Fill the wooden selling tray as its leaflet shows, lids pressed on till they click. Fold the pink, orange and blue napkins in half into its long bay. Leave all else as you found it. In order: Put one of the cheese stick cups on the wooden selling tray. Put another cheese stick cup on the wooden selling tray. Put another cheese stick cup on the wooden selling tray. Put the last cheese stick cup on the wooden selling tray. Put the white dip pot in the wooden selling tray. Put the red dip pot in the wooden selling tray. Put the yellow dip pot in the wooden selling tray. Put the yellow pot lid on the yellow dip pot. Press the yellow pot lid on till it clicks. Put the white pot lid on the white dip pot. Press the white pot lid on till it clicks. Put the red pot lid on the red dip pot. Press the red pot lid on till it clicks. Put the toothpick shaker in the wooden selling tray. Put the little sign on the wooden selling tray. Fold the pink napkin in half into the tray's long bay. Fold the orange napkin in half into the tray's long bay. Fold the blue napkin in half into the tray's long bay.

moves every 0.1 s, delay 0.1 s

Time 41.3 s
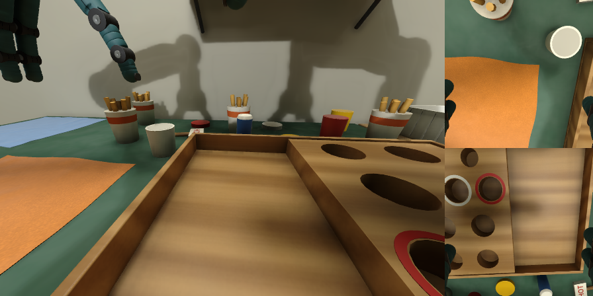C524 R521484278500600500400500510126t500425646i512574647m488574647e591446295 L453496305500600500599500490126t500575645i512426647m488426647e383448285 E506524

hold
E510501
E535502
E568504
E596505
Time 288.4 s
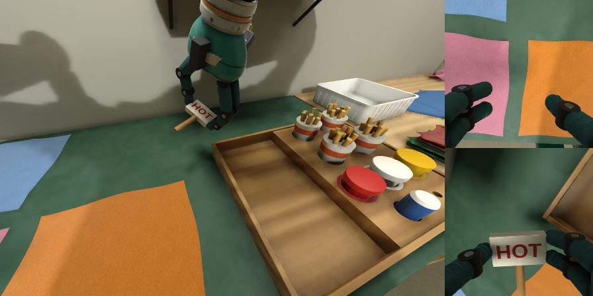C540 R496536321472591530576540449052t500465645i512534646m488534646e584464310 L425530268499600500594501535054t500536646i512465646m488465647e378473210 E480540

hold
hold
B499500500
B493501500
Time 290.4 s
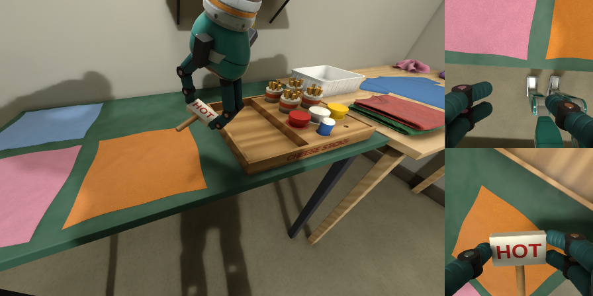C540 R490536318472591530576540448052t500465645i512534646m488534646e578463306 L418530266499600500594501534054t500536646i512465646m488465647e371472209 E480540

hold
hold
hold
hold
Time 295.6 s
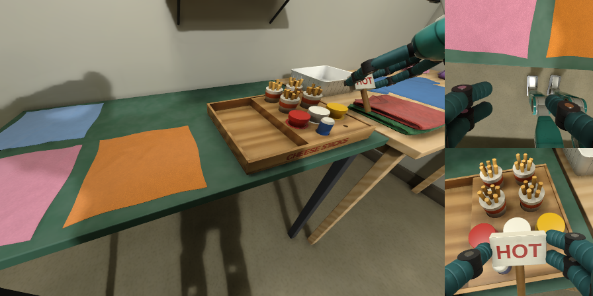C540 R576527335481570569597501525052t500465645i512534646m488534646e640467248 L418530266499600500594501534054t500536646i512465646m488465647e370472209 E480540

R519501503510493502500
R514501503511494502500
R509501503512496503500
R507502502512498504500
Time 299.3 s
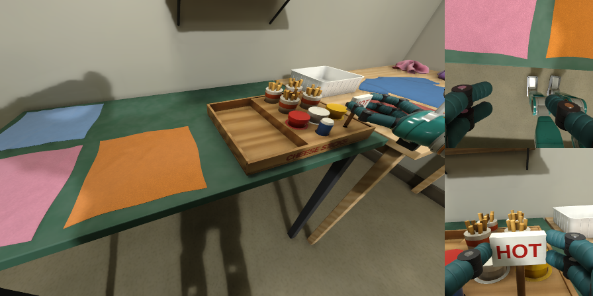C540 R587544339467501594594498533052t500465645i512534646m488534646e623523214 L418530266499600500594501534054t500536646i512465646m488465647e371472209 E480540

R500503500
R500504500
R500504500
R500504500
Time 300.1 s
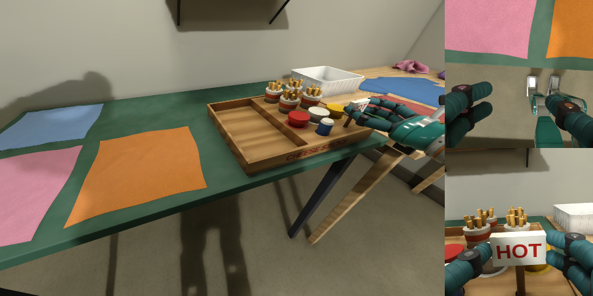C540 R587546339467501594594498533052t500465645i512534646m488534646e623524215 L418530266499600500594501534054t500536646i512465646m488465647e371472209 E480540

hold
R500501500
R500502500
R500504500
R500506500
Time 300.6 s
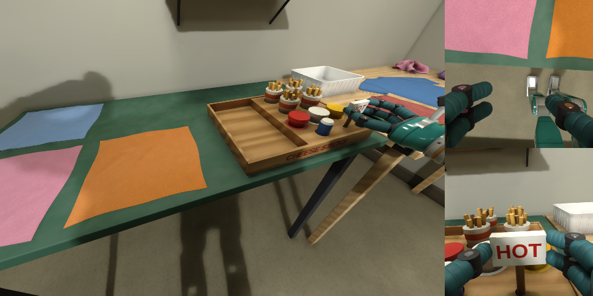C540 R587547339467501594594498533052t500465645i512534646m488534646e623524215 L418530266499600500594501534054t500536646i512465646m488465647e371472209 E480540

R500507500
R500508500
R500507500
R500507500
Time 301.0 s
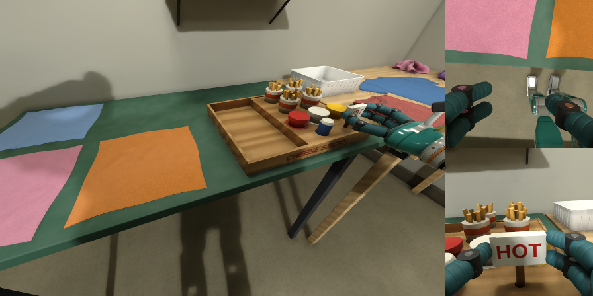C540 R587550339467501594594498533052t500465645i512534646m488534646e623524216 L418530266499600500594501534054t500536646i512465646m488465647e371472209 E480540

R500505500
R500503500
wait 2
Rt500504499i500498500m500497500
R500500500t500499500i500499500m500499500
Rt500498500i500502500m500502500
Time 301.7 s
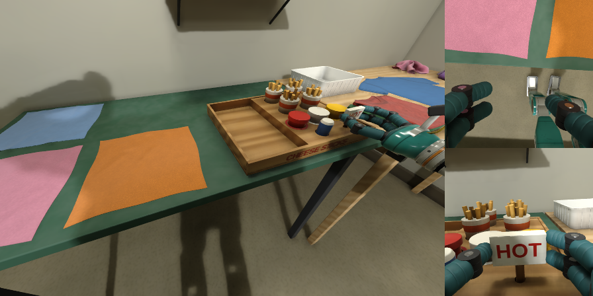C540 R587552339467501594594498533053t500465645i512534646m488534646e622525217 L418530266499600500594501534054t500536646i512465646m488465647e371472209 E480540

Rt500497500i500503500m500503500
Rt500497500i500504500m500504500
Rt500493500i500508500m500508500
Rt500493500
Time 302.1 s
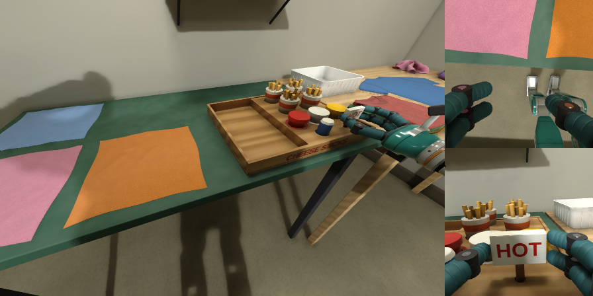C540 R587552339467501594594498533058t500462645i512537646m488537646e622525216 L418530266499600500594501534054t500536646i512465646m488465647e371472209 E480540

hold
hold
R502499494
R505498488i500501500
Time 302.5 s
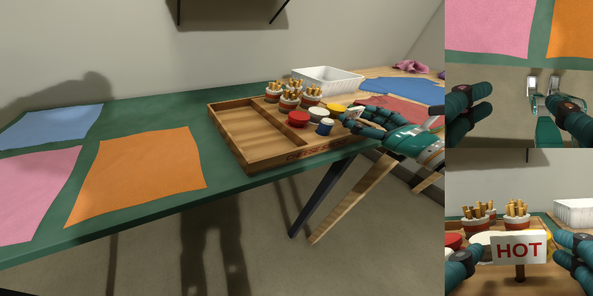C540 R587552339467501594594498533071t500455645i512543646m488543646e623524216 L418530266499600500594501534054t500536646i512465646m488465647e371472209 E480540

R507495483498500500500
R507490481496500499500t500501500i500499500m500499500
R505481484492500497500i500499500
R503472490488500496500
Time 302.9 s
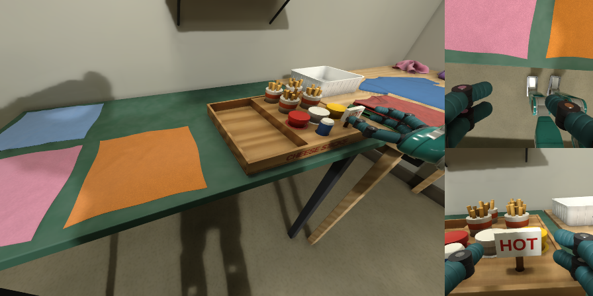C540 R589549331467506594594498533071t500455645i512543646m488543646e626519207 L418530266499600500594501534054t500536646i512465646m488465647e371472209 E480540

R500470495486499495500t500505500i500497500m500496500
R498474498486499495500t500502500i500498500m500498500
R496477500486499495500t500504500i500497500m500497500
R495481501486499495500t500500501i500499500m500500501e506494511
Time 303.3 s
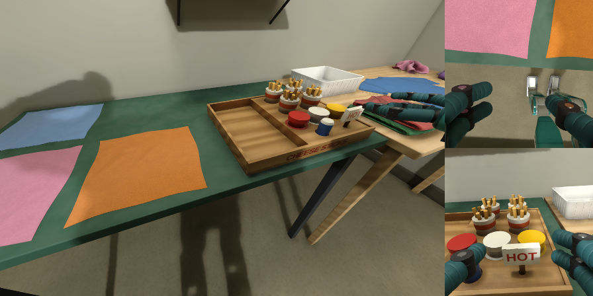C540 R589538329468525591594498534066t500458645i512541646m488541646e629515205 L418530266499600500594501534054t500536646i512465646m488465647e371472209 E480540

R497489501e504496509
R499497501497500499500t500499500m500501500
R500500500
hold
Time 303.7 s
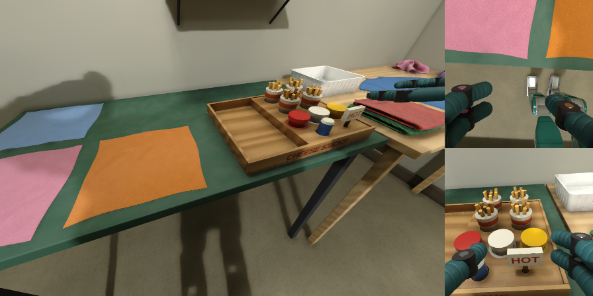C540 R588533329469538587594499534065t500458646i512541646m488541647e631512208 L418530266499600500594501534054t500536646i512465646m488465647e371472209 E480540

R499499500499500500500t500501500i500499500m500499500
R495493502494499498500
R490487504489499495500
R487486504487499494500m500499500
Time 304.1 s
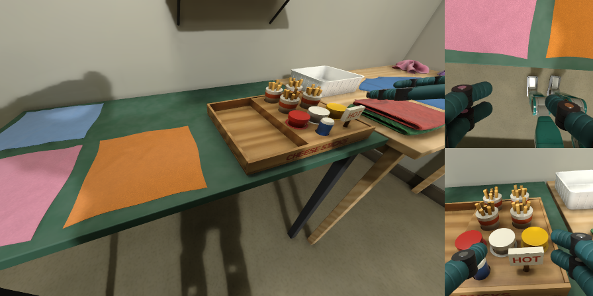C540 R587532330469541586594499535064t500459645i512540646m488541647e632511210 L418529266499600500594501534054t500536646i512465646m488465647e370472209 E480540

R485489504486499494500t500501500
R484493504485499495500t500504500i500497500m500497500
R481496503485500495500t500502500i500498500m500498500
R475499501486501495500t500503500i500497500m500497500
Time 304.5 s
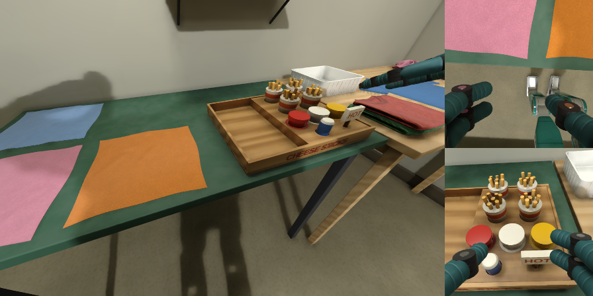C540 R581527331472560575593499536062t500460646i512540646m488540647e636505225 L418529266499600500594501534054t500536646i512465646m488465647e371472209 E480540

R469500500486502495500t500501500i500499500m500499500
R463501500485502494500t500500499m500499500 L503501501
R458501499485502494500t500501500 L507503502
R456502499486502495500t500501500i500499500m500499500 L513505504
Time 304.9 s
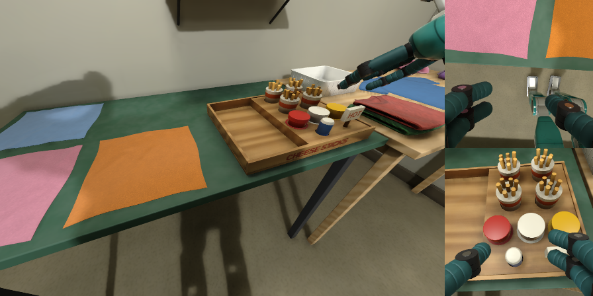C540 R568527331479576561594499533058t500462645i512538647m488538647e634499247 L419530266499600500594501534054t500536646i512465646m488465647e371472210 E480540

R454502499486502495500e463504560 L519507505
R453502499486501495500t500504500i500497500m500496500e455510557 L524509506
R454502500487501495500t500501500i500499500m500499500e452510550 L527510507
R455504502489500496500i500499500m500499500 L529511508
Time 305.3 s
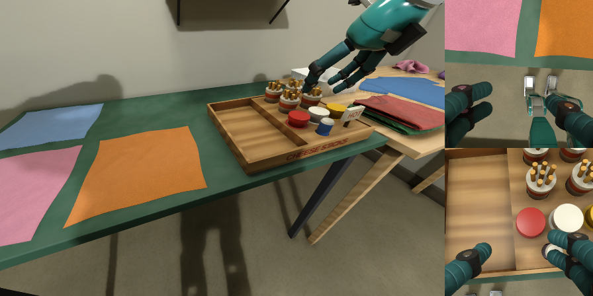C540 R549529331487589544595499530056t500464645i512537647m488537647e620499273 L426533268499600500594501534054t500536646i512465646m488465647e373476217 E480540

R455505504491499497500i500499500 L529509508
R455508505491499498500m500499500e457497532 L529510507
R454508507492499498500t500501500e458490530 L529510507
R454509508492499498500t500500501i500499500e455493525 L528511508
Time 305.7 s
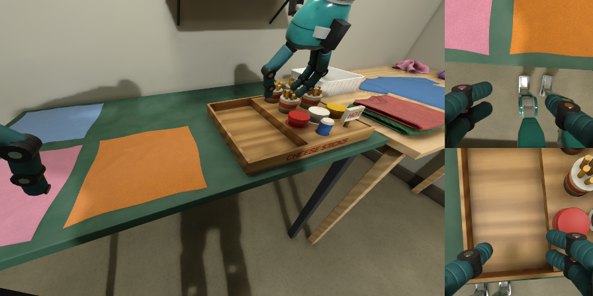C540 R527532332492596529595499530054t500464645i512535647m488535647e595499293 L440538272499600500594501534054t500536646i512465646m488465647e382483230 E480540

R454511507492499498500t500501500e453495521 L528510508
R454512505492499497500i500499500m500499500e452496517 L529511507
R454512504492499497500 L529511507m500501500
R455512503492499498500 L528510508
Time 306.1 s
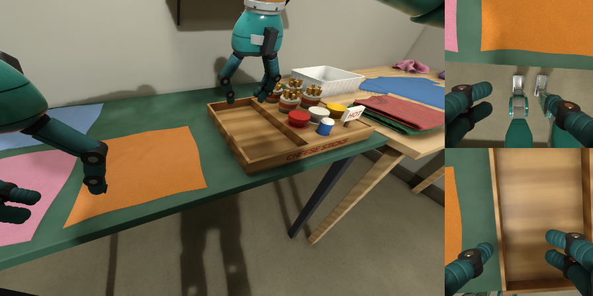C540 R510537335496598518595499531053t500465646i512535647m488535647e579498299 L451542275499600500594501534054t500536646i512465646m488465647e388487237 E480540

R456514500493499498500t500499500 L528510508
R457513497495500498500 L529510507500501500500
R457513495496500499500 L529510507t500499500i500501500
R457515494497500499500 L528510507
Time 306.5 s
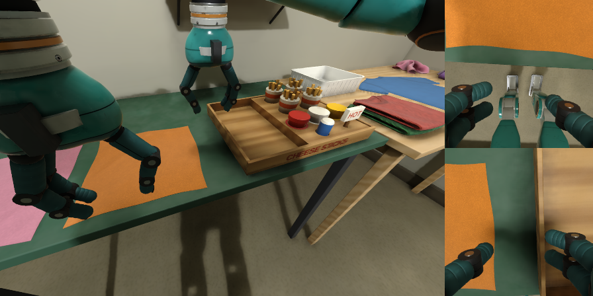C540 R491542335499600506595499533052t500465645i512535647m488534647e558497302 L464546278499600500594501533053t500536646i512465646m488466647e398491245 E480540

R458516492497500499500 L528510507
R462515492498500500500 L526509507
R468513492498500500500 L522508506
R478509494e475501491 L516506504
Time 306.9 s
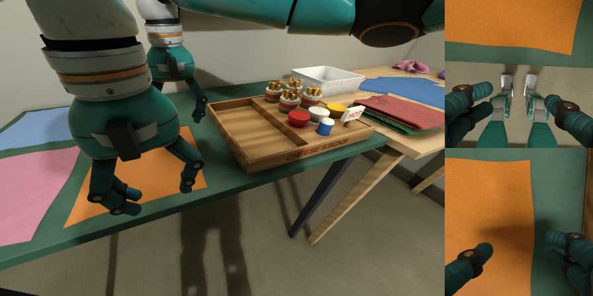C540 R473549332501600501595499533053t500465645i512535647m488534647e539496300 L476550281499600500594501533052t500535646i512466646m488466647e408494252 E480540

R486505496 L510503503
R494503498500500500500
hold
R500500500
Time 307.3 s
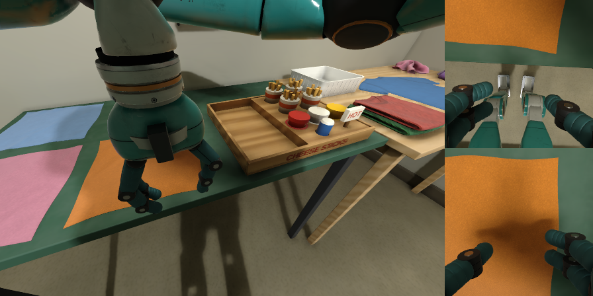C540 R466552330501600500594499533053t500465645i512535647m488534647e532496297 L481552283499600500594501533052t500535646i512466646m488466647e413495254 E480540

hold
hold
B501502500
B501505500
B502509500
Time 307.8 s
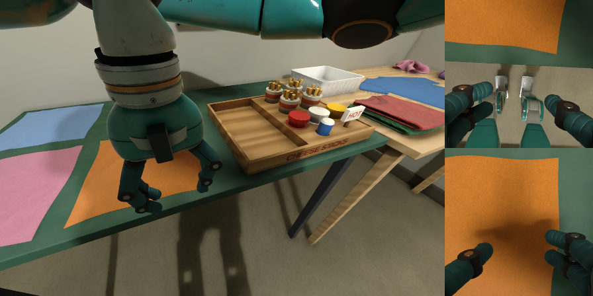C540 R466552330501600500594499533053t500465645i512535647m488534647e531496297 L480552283499600500594501533052t500535646i512466646m488466647e412495254 E480540

B503513500
B503516500
B504519500
B505522500
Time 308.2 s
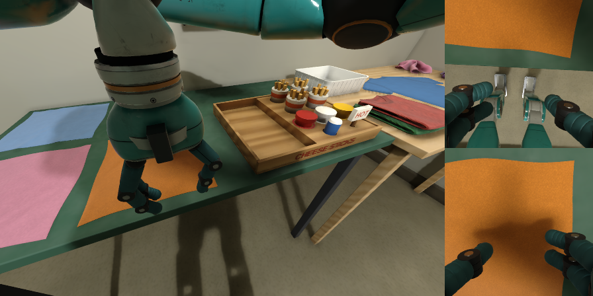C540 R472548329501600500595499533053t500465645i512535647m488534647e539491296 L486548282499600500594501533052t500535646i512466646m488466647e419491253 E480540

B506525501
B506528501
B506531500
B507533500
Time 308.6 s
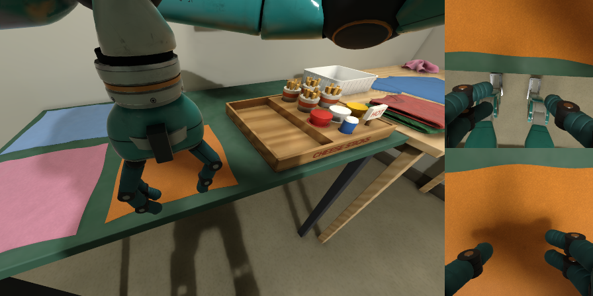C540 R468551327501600500594499534053t500465645i512535647m488534647e536494295 L483551280499600500594501534052t500535646i512466646m488466647e417494250 E480540

B507535500
B508536501
B508537501
B508538500
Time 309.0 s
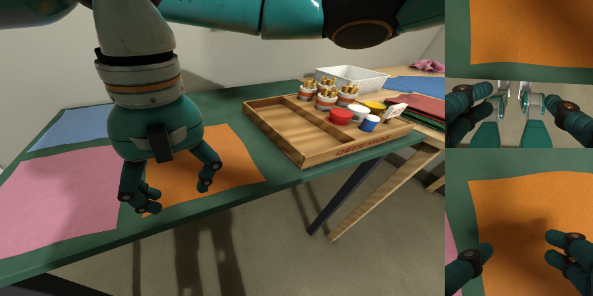C541 R461552328501600500594499533053t500465645i512535647m488534647e527496295 L476552281499600500594501533052t500535646i512466646m488466647e408495252 E480540

B508539500
B508539500
B508539501
B508538501
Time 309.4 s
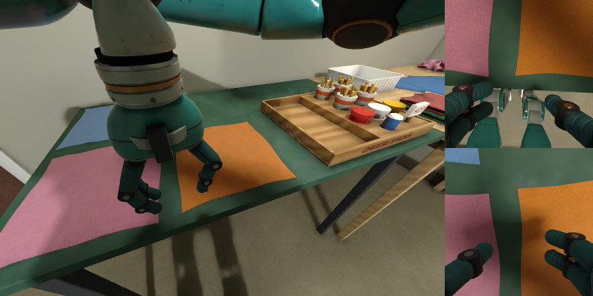C540 R464554332501600500594499534053t500465645i512535647m488534647e530498299 L479554285499600500594501534052t500535646i512466646m488466647e411497255 E480540

B508537500
B508536500
B508535500
B507533501
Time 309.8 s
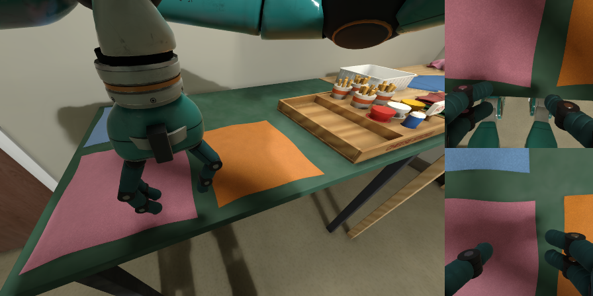C540 R466552335501600500594499533053t500465645i512535647m488534647e534495303 L481552288499600500594501533052t500535646i512466646m488466647e415495259 E480540

B507531501
B506528500
B505525500
B505522500
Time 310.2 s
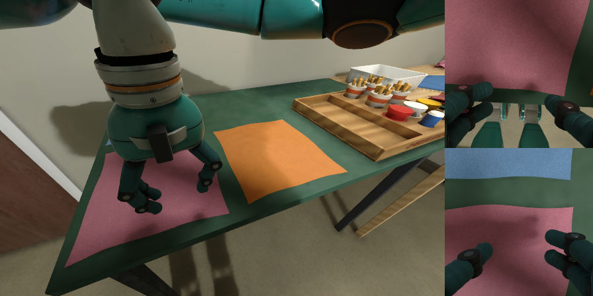C539 R464551336501600500594499533053t500465645i512535647m488534647e530495303 L478551289499600500594500533052t500535646i512466646m488466647e411494259 E480540

B504520500
B503517500
B503513500
B502509500
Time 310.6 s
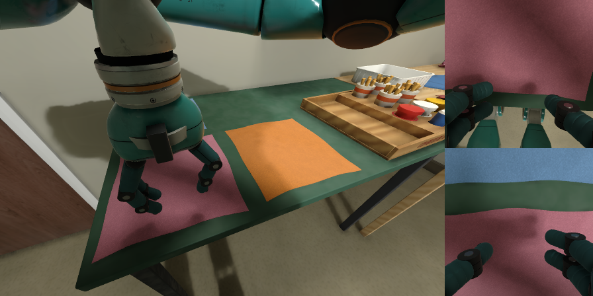C541 R469551331501600500595499532053t500465645i512535647m488534647e535494298 L483551284499600500595500532052t500535646i512466646m488466647e416494256 E480540

B501505500
hold
hold
hold
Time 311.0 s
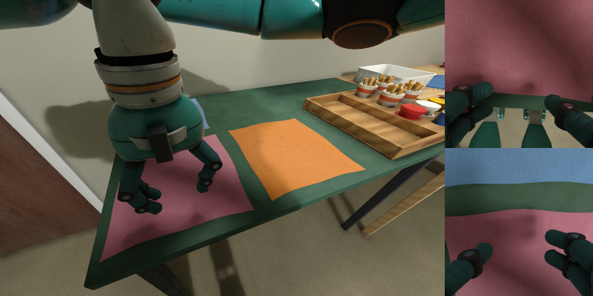C540 R465555334501600500594499534053t500465645i512535647m488534647e531499302 L480555287499600500594500534052t500535646i512466646m488466647e413498257 E480540

E510500
E534500
E561500
E576500
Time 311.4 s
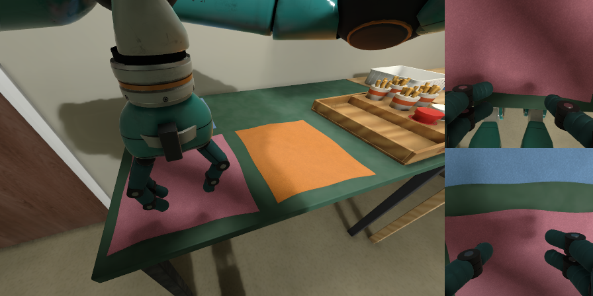C540 R469555335501600500595499530053t500465645i512535647m488534647e534499300 L482555287499600500595501530052t500535646i512466646m488466647e414498260 E484540

E567500
E543500
hold
hold
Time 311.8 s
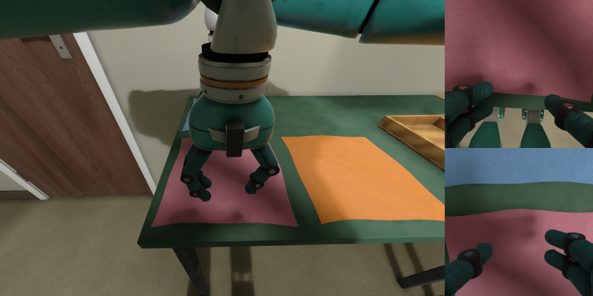C540 R502551336501600499600499501053t500465645i512535647m488534647e554495284 L501551286499600501600501502052t500535646i512466646m488466647e428495280 E499540

hold
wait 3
R500502500 L500502500
R500504501 L499504500
R501508501500501500500 L499508501500501500500
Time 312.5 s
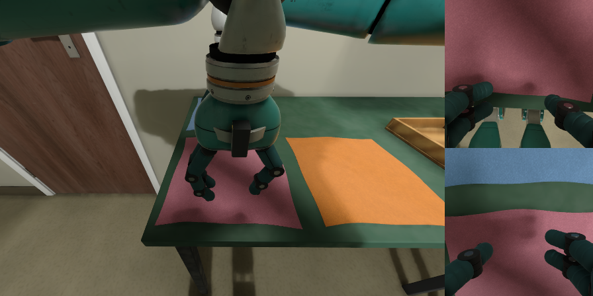C540 R505552336501600499600499499053t500465645i512535647m488534647e555495282 L503552286499600501600501499052t500535646i512466646m488466647e429495282 E500540

R501511502 L499512501
R502515502500501499500 L499514500500501501500
R501516502500501499500 L499515501500501501500
R501516501 L499516501
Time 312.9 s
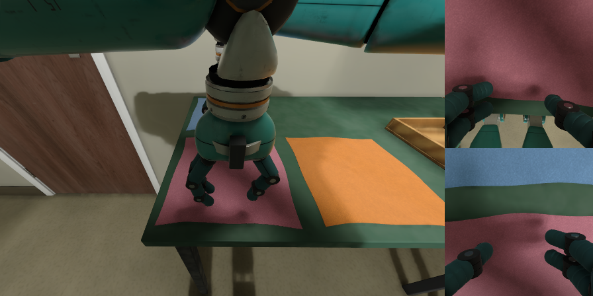C540 R506557336502600499600498497053t500465645i512535647m488534647e554497282 L502557287499600501600501498052t500535646i512466646m488466647e429497281 E500540

R501515501500501500500 L499516500500501500500
R501514501 L500514500
R500513500500501500500 L500513500500501500500
R500510500 L500509500
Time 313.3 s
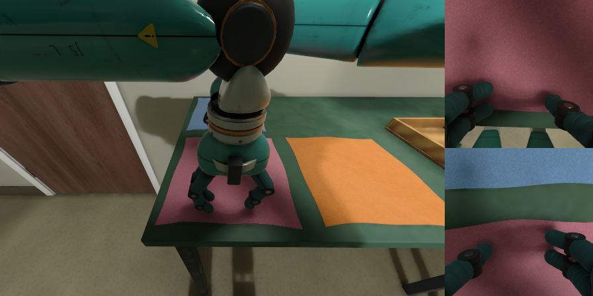C540 R506563337502600499600498496053t500465645i512535647m488534647e553498281 L502563287498600501600502496052t500535646i512466646m488466647e429500280 E500540

R500506500 L500506500
hold
R500501500
Lt500501500
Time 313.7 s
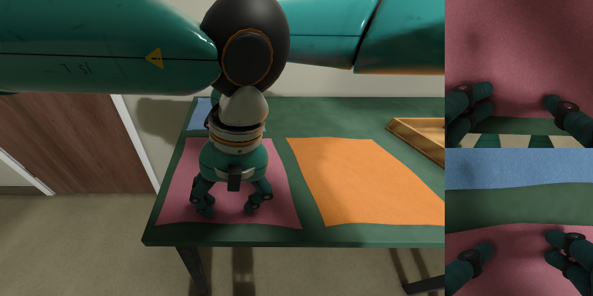C540 R506566337502600499600498496053t500464645i512535647m488534647e552499280 L502566287499600501600501496052t500535646i512466646m488465647e429501279 E500540

hold
Rt500503500i500497500m500497500 Lt500498500i500503500m500503500
Rt500507499i500495499m500495499 Lt500493499i500505499m500505499
Rt500514497i500490498m500490498 Lt500486497i500510498m500510498
Rt500519495i500485497m500485497 Lt500481495i500513497m500515497
Rt500516496i500487498m500487498 Lt500483496i500512498m500513498
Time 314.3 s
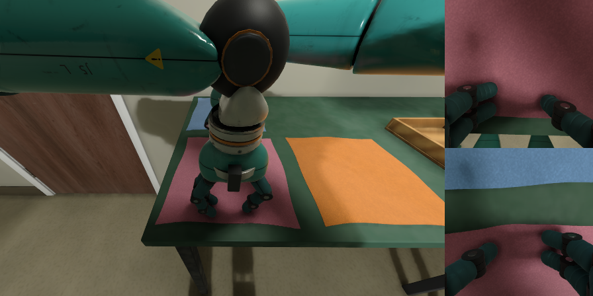C540 R506566337502600499600498496033t500476643i512526645m488526645e552499281 L502566287498600500600502496033t500524643i512474645m488473645e429501279 E500540

Rt500509498i500491499m500490499 Lt500490498
Rt500488504i500507502m500508502 Lt500497501i500504501m500504500
R500500500 Lt500501502i500501501m500501501
Ri500509502m500510502 Lt500504503i500499502m500499502
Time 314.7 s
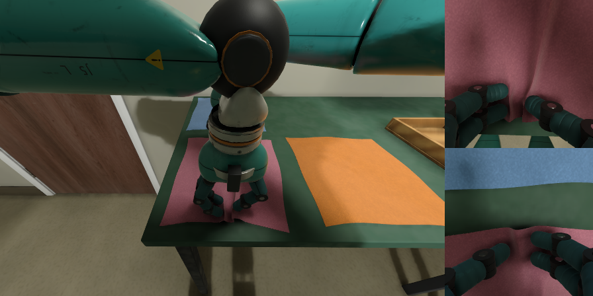C540 R506566337502600499600498496032t500476644i512525646m488525646e552499280 L502566287498600501600502496017t500516642i512481645m488481644e429501279 E500540

hold
Rt500495501
R500500500t500495501 L500500500
Rt500495501 Lt500501501
Rt500495501 Li500499501
Lt500501501
hold
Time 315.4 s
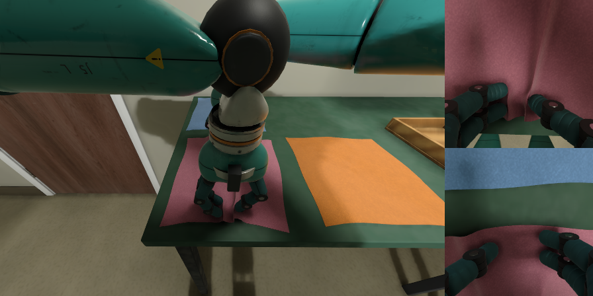C540 R506566337502600499600498496042t500469645i512528646m488529647e552499281 L502566287498600501600502496021t500519645i512480646m488480646e429501279 E500540

Rt500498500
R500502500t500504499i500497499m500497499 Lt500502500
Rt500509498i500494499m500493499 L500501500t500503500i500499500m500499500
R500502500t500515497i500490498m500489498 Lt500504501m500498501
Rt500517495i500488497m500487497 Li500498500
Ri500489497m500488497 Lt500503501
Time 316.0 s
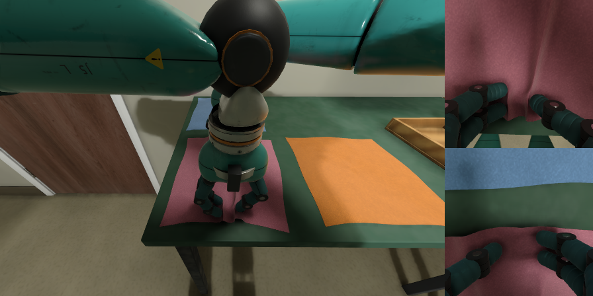C540 R506566337502600499600498496031t500477644i512524645m488525646e552499280 L502566287498600501600502496023t500520645i512480646m488480646e429501279 E500540

Rt500505499i500494499m500493499 Lt500504501
Rt500499502i500498501m500498501
Rt500496503i500502502m500501502 Lt500505501
Rt500492503i500505502m500505502
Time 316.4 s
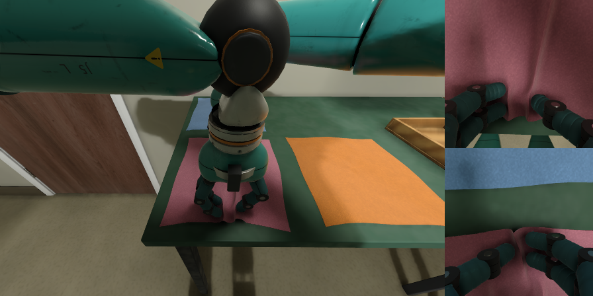C540 R506566337502600499600498496012t500486642i512515644m488515645e552499280 L502566287498600500600502496025t500521645i512479646m488480646e429501279 E500540

Rt500490503i500508502m500508502 Lm500498500
Rm500508502 L500502500t500504501
Rt500493502i500507502m500508502 Lm500497500
Rt500497501i500503501m500503501 Lt500504502m500498501
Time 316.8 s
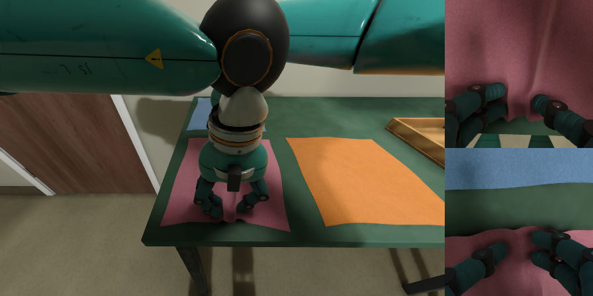C540 R506566337502600499600498496026t500478645i512522646m488521646e552499280 L502566287498600501600502496027t500522645i512479646m488478646e429501279 E500540

Rt500503500i500498500m500498500 Lm500498501
Rt500509497i500493498m500493498
Rt500514495i500489497m500489497
Rt500511496
Rt500504499i500496499m500495499
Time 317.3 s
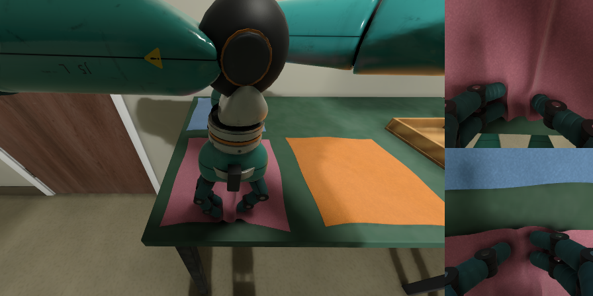C540 R506566337502600499600498496014t500485643i512517645m488516645e552499280 L502566287499600501600501496027t500522645i512478646m488478647e429501280 E500540

Rt500498502i500500501m500499501
Rt500496503i500502502m500502502
Rt500496503i500502502
Lt500505501m500499500
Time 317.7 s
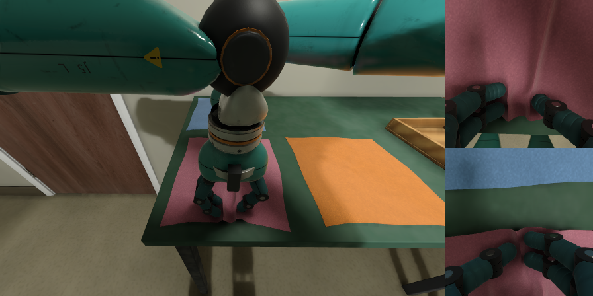C540 R506566337502600499600498496007t500488643i512513644m488512645e552499280 L502565287499600501600501496027t500522646i512478646m488478647e429501279 E500540

Lt500501501i500502500m500502500
R500502501t500498501m500502501 Lt500495499i500504499m500505499
Rt500497502i500501501 Lt500488496i500508498m500509497
Rt500500501i500500501m500500501 Lt500482493i500513496m500514495
Rt500503499i500497499m500497499 L499502501t500484493
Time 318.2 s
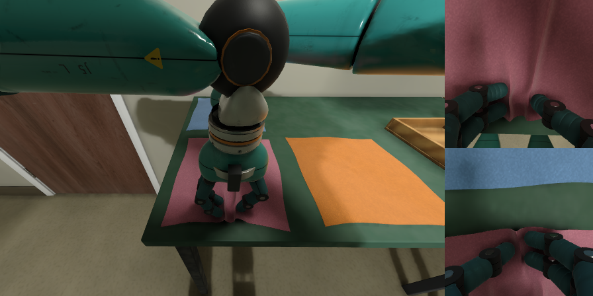C539 R506566337502600499600498496009t500487644i512514645m488513646e552499281 L502566287499600501600501496020t500519645i512482646m488482646e429501280 E500540

Rt500505499i500495499m500495499 Lt500490496i500509498m500509498
Rt500503499i500497499m500497499 Lt500497500i500504500m500504500
R501502500t500501500i500499500m500499500
Rt500499501 Lt500496500i500503500m500504500
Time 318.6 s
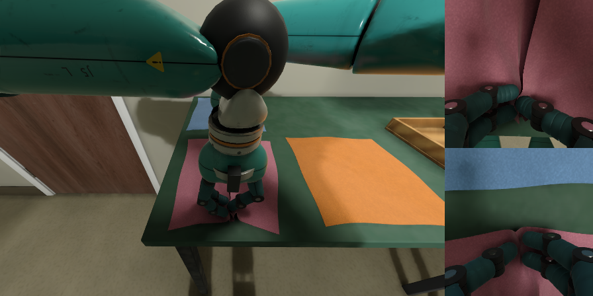C540 R506566337502600499600498496003t500490643i512511645m488510645e552499281 L502566287498600500600502496000t500506641i512492644m488491644e429501279 E500540

Rt500498501i500501501m500501501 Lt500498500i500502500m500503500
Rt500499501i500500501 Lt500497500
Rt500504498i500496499m500496499 Lt500492497i500506498m500508498
Rt500510496i500491497m500492497 Lt500491496i500507497m500508497
Rt500513494i500489496m500490496 Lt500491496i500508497m500509497
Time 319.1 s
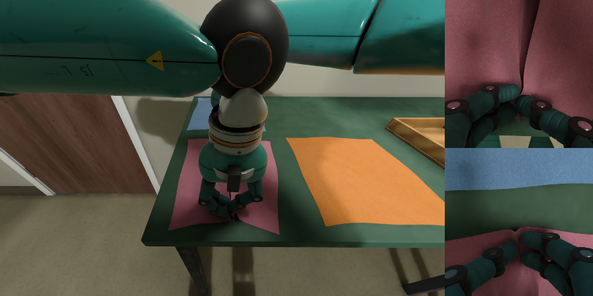C540 R506566337502600499600498496001t500491643i512511645m488509645e552499281 L502566287498600501600502496000t500505642i512492644m488492645e429501279 E500540

Rm500491496
hold
Rt500510496i500491497 Lt500490495i500508497m500509496
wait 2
Rt500510495i500490496m500491496
hold
R499500500 L500499500
R499499500 L500498500
R500495500m500490496 L500494500
